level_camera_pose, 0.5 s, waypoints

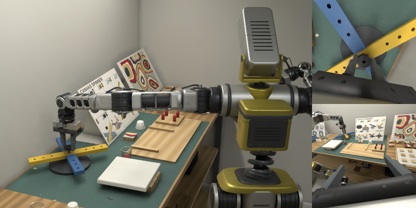R 530 602 1896, -94 34 -2, -6 -11 99, 110. L -364 789 1563, 0 100 0, -94 0 33, 34. Base. Camera 877, 0 35 94, 100 -1 0
R632650724406534498494489599110 L409697641500600500406500533034 B500500500

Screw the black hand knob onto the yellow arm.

L409698641500600500406500533024
